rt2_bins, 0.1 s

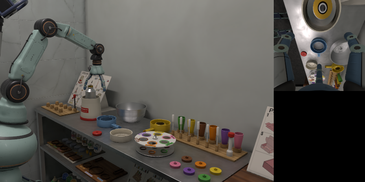R 477 -20 231, 0 1 -100, 85 -52 0, 142, tips 0 -80 146, 69 40 147, -69 40 147. Base. Camera -517 -1433 567, 68 71 -20, 72 -69 1

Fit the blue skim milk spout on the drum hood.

0 127 119 123 127 128 158 0 128 128 128 128 128 128 128 128 128 128 128 128
